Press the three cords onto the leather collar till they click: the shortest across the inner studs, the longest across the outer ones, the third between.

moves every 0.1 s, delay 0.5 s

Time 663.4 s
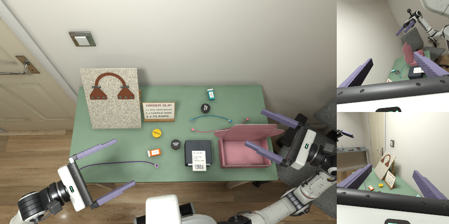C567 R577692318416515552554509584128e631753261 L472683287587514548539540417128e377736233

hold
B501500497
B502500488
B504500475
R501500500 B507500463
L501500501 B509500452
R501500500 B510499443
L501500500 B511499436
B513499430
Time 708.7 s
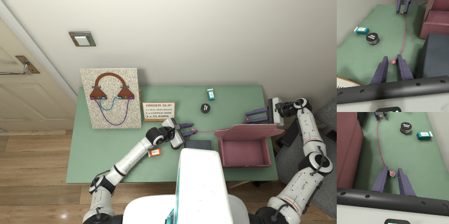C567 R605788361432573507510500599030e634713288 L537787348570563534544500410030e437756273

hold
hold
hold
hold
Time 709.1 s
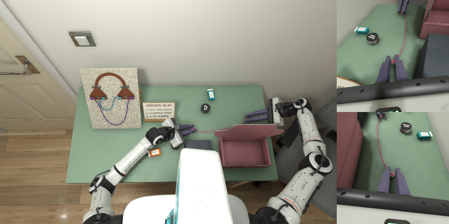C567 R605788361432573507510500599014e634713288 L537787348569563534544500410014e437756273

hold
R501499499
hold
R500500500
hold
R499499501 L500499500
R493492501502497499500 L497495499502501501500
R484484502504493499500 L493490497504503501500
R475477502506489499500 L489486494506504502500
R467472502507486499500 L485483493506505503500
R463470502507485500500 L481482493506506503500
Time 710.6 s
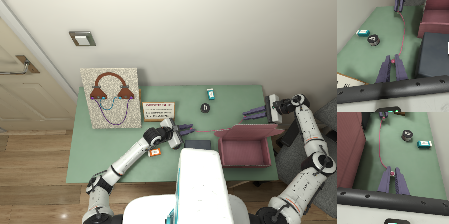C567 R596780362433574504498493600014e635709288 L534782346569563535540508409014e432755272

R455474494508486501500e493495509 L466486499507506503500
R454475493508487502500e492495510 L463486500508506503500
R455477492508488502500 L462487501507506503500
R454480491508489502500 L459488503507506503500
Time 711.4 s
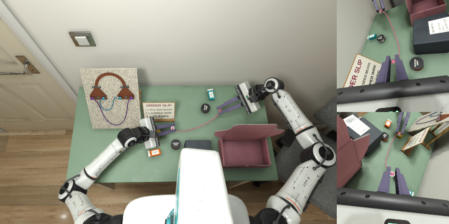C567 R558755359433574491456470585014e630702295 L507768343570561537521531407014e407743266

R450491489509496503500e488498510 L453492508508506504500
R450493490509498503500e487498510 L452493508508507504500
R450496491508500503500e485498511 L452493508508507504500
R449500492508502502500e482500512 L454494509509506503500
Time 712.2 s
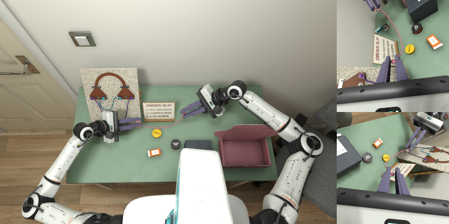C567 R515743349430571496443448564014e619701305 L466759348571560537499554416014e389725253

R451511505509509501500 L466498506509507504500
R452513508509510500500 L470499505508506504500
R453514511509511500500 L474499504508506504500
R458514515509511500500 L479499504508506504500
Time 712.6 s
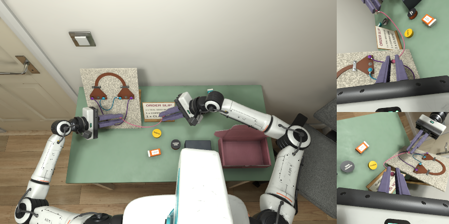C567 R492745347428569509449439560014e608700311 L447757351572558538488564424014e387723252

R464513516508510499500 L484500503507505503500
R474511515507507499500 L490500503506504503500
R483508512506505499500 L494499503504503502500
R493505508 L497499502502501501500
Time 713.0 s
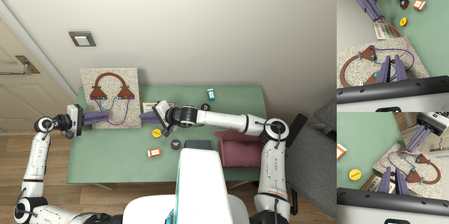C567 R470750348430566527457430557014e588702316 L432756354573557538477572435014e387723253

hold
hold
hold
hold
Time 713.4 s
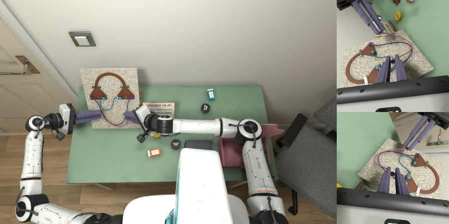C567 R455755354434562543463424554014e573708316 L426755355573557539469577444014e388723255

R500500500
R500498504 L500498503
R500490514500501500500 L500490513
R500484523 L500484522
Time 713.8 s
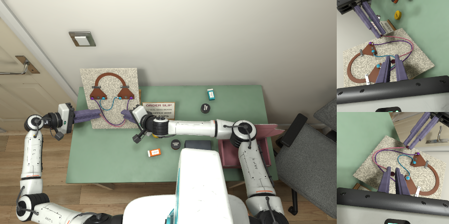C567 R454756355435562545463423553014e572708316 L425755355573557539469578445014e388723255

R499484525 L500484525
R499486524 L500488523
R500493518 L500494517
R500499511 L500499511
R500502506 L500502507
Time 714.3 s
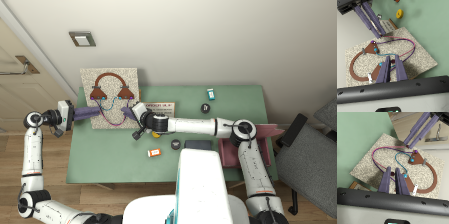C567 R454752361436562545464424553014e571705316 L425751360573556539469578445014e390723261

R500503505 L500503505
R500504504 L500503505
R500504504 L500504506
R501504506 L500507510
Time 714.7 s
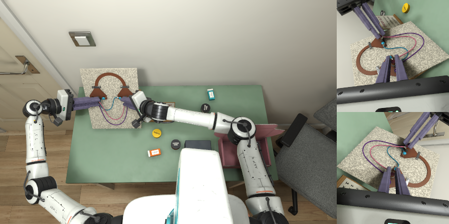C567 R454748369436562545464424553014e569702317 L425748368573557539469578445014e393722270

R501505507 L500510514
L500510514
R500506508500501499500
R501510514 L500509512
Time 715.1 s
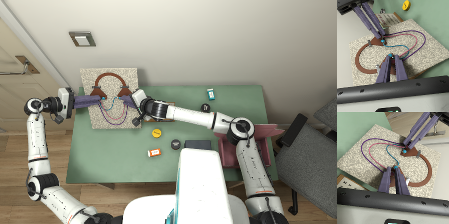C567 R453750370436562545464423553014e568703317 L425749370573556538469578445014e395722272

R501513518 L500508511
R501514519 L500508510501498501500
R501513517
R501510514
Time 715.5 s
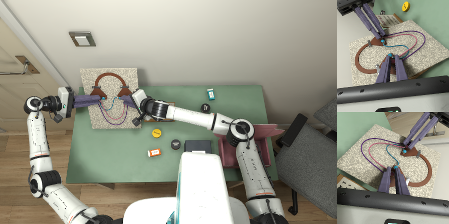C567 R453750370435562545464423553014e567703316 L425749370574556537468578445014e396721275

R501508511
R501508510
L500508511
hold
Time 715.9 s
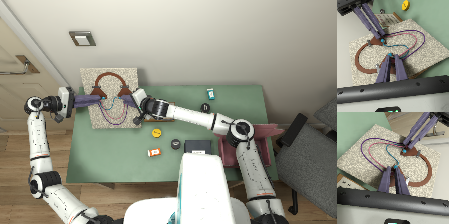C567 R453750371435561544464423553014e567703316 L425749370573557538468578446014e396721275

hold
R501503504 L500503505
R501500499 L500500499
R501499498 L501499498
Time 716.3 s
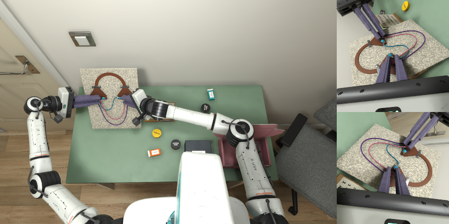C567 R453750371435562545464423553014e567703316 L425749370574557537468577446014e396721275

hold
hold
R501499499500500500511 L501499499500501500511
hold
R501499498
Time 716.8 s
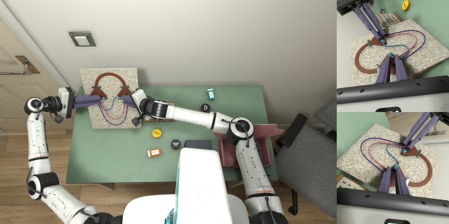C567 R453750371436562546464423553014e568703317 L425749370573557539468578445014e394722272

hold
hold
hold
R500500500 L499500499
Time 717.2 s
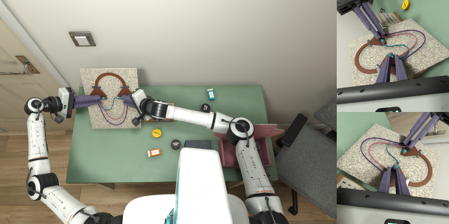C567 R453750371436562546464423553014e568703317 L425749370572557539468577445014e394721272

R500497496 L500497496
R500494491 L500494491
R501489485 L499490486
R503485480500500500536 L497485480500499500536
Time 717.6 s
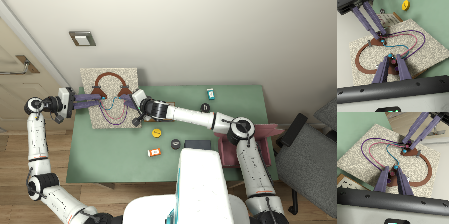C567 R454750370436562546464423553025e568703317 L425749370573557538468578446025e394721272

R507479473 L493479473
R512475468500500499540 L488474468500500499540
R516474468500500499540e518482502 L485474468500501499540
R517476472500500500531 L484477472500501500540
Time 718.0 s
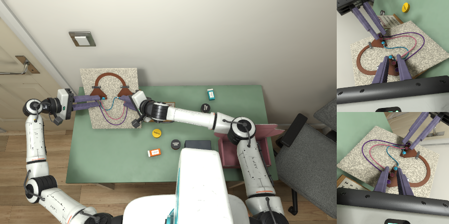C567 R454747366436562546464423553025e570702317 L425747366573557538468577445025e392721268

R515482479 L485482479500501500531
R511488486 L489487486
R506494493 L494494493
hold
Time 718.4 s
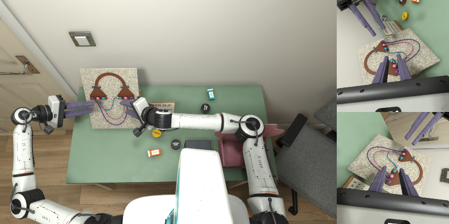C567 R459736353436562546464423553061e577696318 L420736353572557539469578445039e385715255

hold
hold
hold
hold
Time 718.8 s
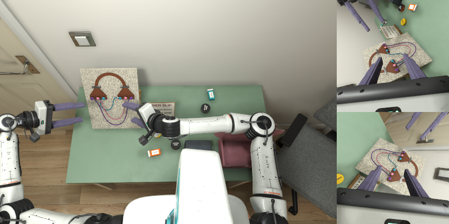C567 R464730347436562546464423553070e582693318 L415730346573557539468578446070e382710249

hold
hold
hold
hold
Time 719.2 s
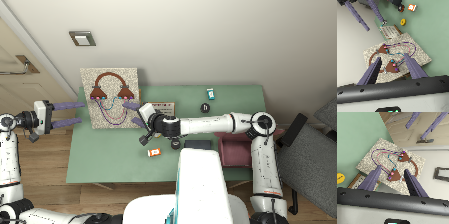C567 R464730347436562546464423553070e582693318 L415730346573557539468578446070e382710249

hold
hold
hold
hold
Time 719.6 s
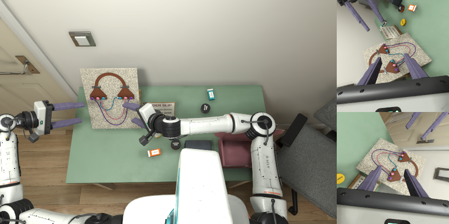C567 R464730347436562546464423553070e582693318 L415730346573557539468578446070e382710249

hold
hold
hold
hold
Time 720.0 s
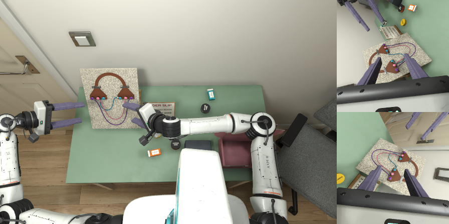C567 R464730347436562546464423553070e582693318 L415730346573557539468578446070e382710249

done
